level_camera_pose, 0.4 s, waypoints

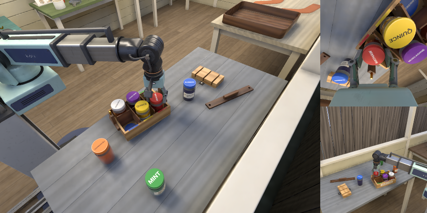R -45 522 491, 0 100 0, -99 0 14, 55. Base. Camera 621, -4 76 65, 100 6 0
R489630373500600500401500514055 B500500500

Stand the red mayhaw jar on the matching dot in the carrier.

R489630373500600500401500514078
